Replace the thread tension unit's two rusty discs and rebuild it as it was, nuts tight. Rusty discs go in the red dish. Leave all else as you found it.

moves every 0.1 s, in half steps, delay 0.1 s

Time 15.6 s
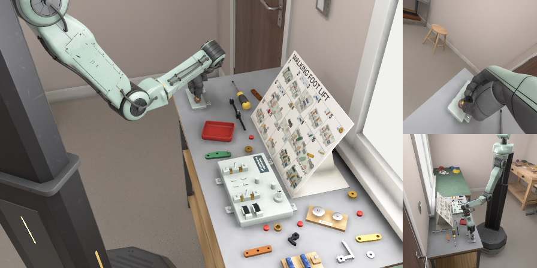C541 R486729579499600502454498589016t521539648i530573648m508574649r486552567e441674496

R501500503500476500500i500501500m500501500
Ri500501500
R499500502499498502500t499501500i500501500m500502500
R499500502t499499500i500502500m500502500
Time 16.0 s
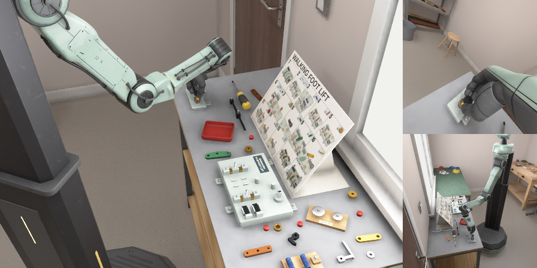C541 R486729579499600502445498583020t521536648i531575649m508575649r486552567e444672498

R499500502500508500500t499494499i500506500m500506500r500499502
R499498502500520500500t498489500i500511501m500510501r500498506
R497498503500540500500t498485500i500514501m500512501
R499498504501562498500t499487501i500514501m500512501r500499506
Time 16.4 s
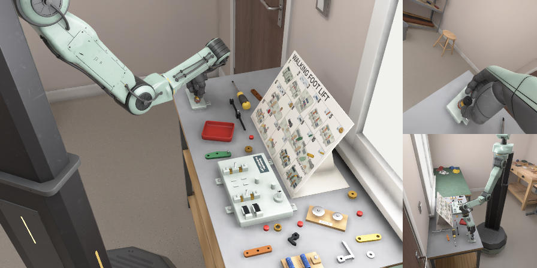C541 R486728580499600502459498591040t520526648i531585649m508585650r486550572e441674495

R500500504501570498500t500491500i500512500m501511500r500499506
R502500505501572498500t500495500i500506500r500499506
R504500506501570498500t500498500i500502500r500499504
R502500505503564499500m500501500
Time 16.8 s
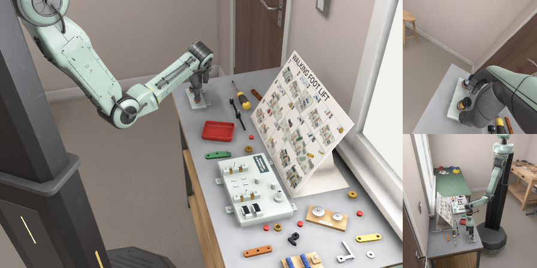C541 R487728581500600502511498599060t519517648i531596650m508596650r486549579e429680488

R503500503503560499500
R506502502500560500500
R506502502498558499500
R506500502499558497500
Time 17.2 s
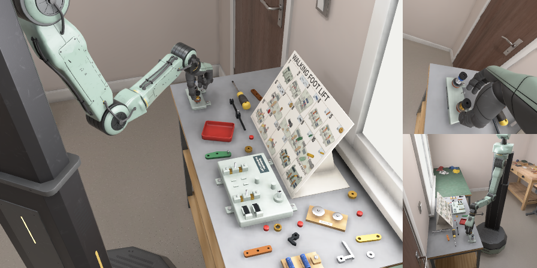C541 R488729581501600502554498584060t519517648i531596650m508596650r486549579e423682485

R506500502501558498500
R504500500501558498500
R506500496498560499500
R508500497498562499500
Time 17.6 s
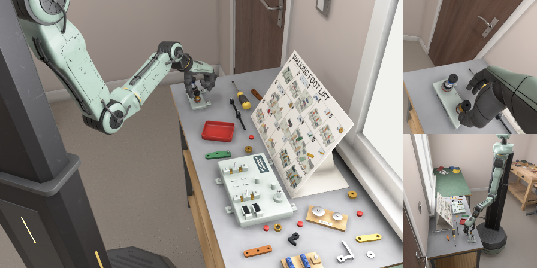C541 R489729581502600502585498553060t519517648i531596650m508596650r486549579e421682487

R508500497500564500500
R507500494500568500500
R504500489498572499500
R504500489498576499500
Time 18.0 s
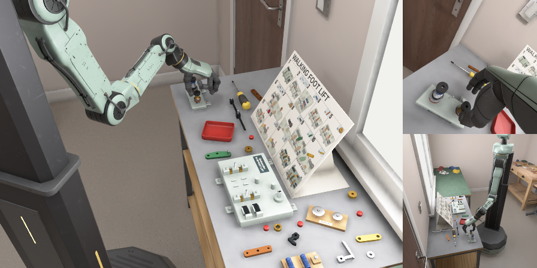C541 R491729579503600501600497504060t519517648i531596650m508596650r486549579e422679496

R503502488497578501500
R503502488497574501500
R502502490497554501500
R500500494497532501500t501502500
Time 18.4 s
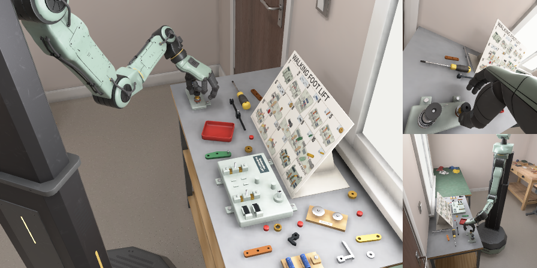C541 R491729577503600500589497454062t519515648i531596650m508596650r486549579e426673509

R500500496497516501500t501503500
R501500496
Rt501504500
hold
R502500494t501505500
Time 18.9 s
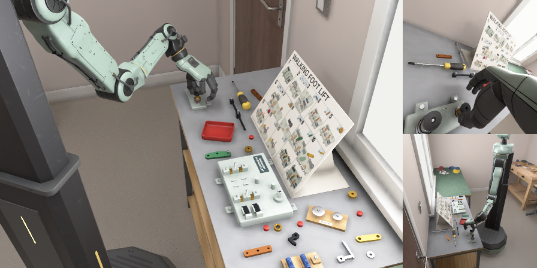C541 R491729576503600499585497448062t519514649i531596650m508596650r486549579e427672511

R505500483t501506500
R508500473
R512500470t499509500
R516500476t499512500
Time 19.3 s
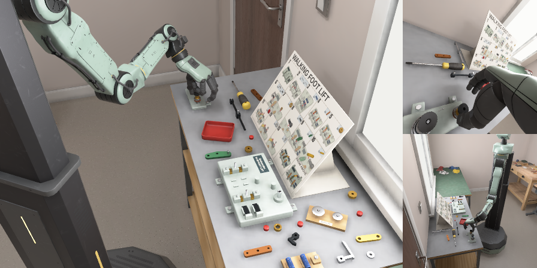C541 R492729573502600499585497448068t520509649i531596650m508596650r486549579e426674507

R523500485t501515500
R527500496t504514500
R527500508t507512500
R521500519t508506500
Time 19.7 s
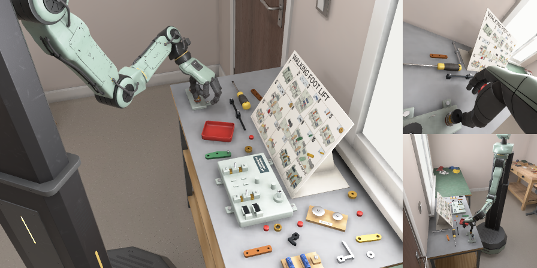C541 R496729570502600498585497448054t515522648i531596650m508596650r486549579e428673507

R511500526t507500500
R502500527t505495500
R493500523t502493500
R486500518t501490501
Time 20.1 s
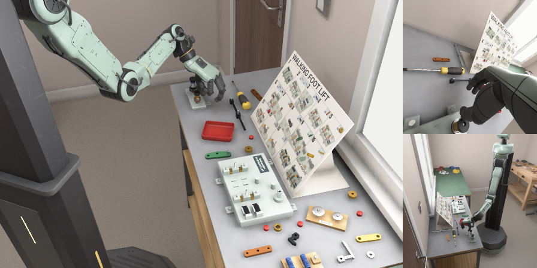C541 R498729575502600498585497448049t523528648i531596650m508596650r486549579e430671512

R479500509t498489501
R476502501t496489501
R475502492t493489500
R479502483t492491500
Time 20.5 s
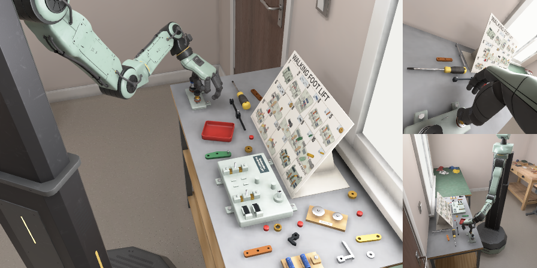C541 R495728577503600499585497448058t527518649i531596650m508596650r486549579e428671512

R484502474t490495499
R492502471t490500499
R505500472t491505500
R513500477t495508500
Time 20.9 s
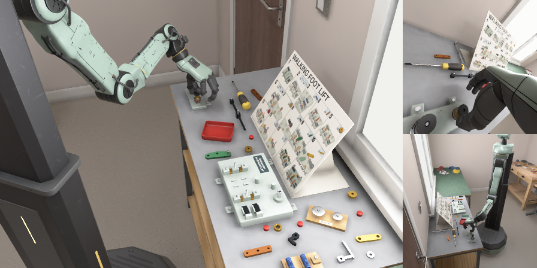C541 R492729573502600499585497448069t518507648i531596650m508596650r486549579e427674507

R520500488t499509500
R522500498t502508500
R523500507t505508500
R519500516t507505501
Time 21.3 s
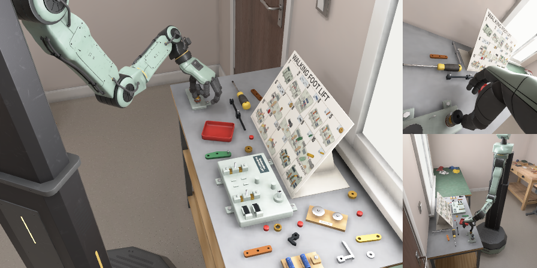C541 R496729571502600498585497448061t512516648i531596650m508596650r486549579e428673507

R512500524t509503501
R504500527t511499501
R493502528t510494501
R484502524t508490501
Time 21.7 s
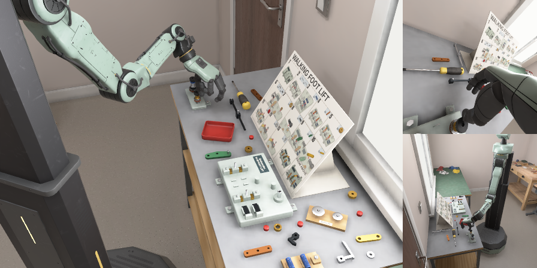C541 R499728574502600498585497448050t519527648i531596650m508596650r486549579e430671512

R478502513t504488501
R473502504t499487501
R469502496t495489501
R471502491t493492500
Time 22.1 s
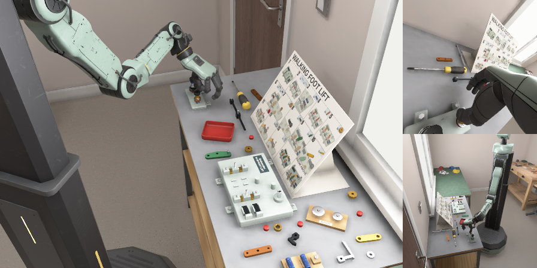C541 R494728578502600499585497448060t528517649i531596650m508596650r486549579e428671512

R481502493t492496500
R495500496t494500500
Rt498504500
Rt500505499
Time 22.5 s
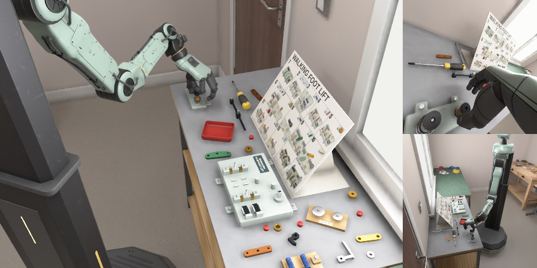C541 R491728576502600498585497448066t519511649i531596650m508596650r486549579e427672511

Rt501505499
R502500490t501505499
R507498477t501506500
R511498472
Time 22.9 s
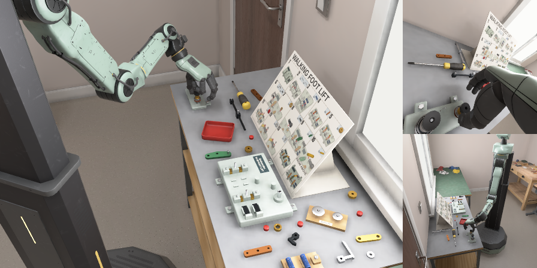C541 R491729575502600498585497448065t519512648i531596650m508596650r486549579e427673509

R514498475t500510500
R519500484t501512500
R526500493t503513500
R527500502t506512500
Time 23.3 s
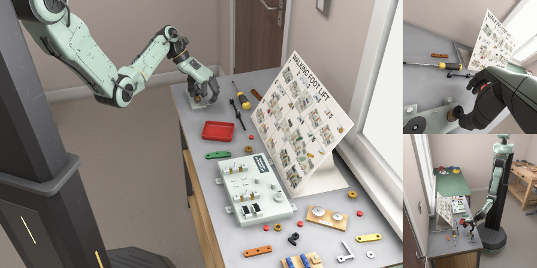C541 R494728570502600498586497448063t514514648i531596650m508596650r486549579e427674506

R525498514t508509500
R516500524t509503500
R506500528t508498501
R496500526t505494501
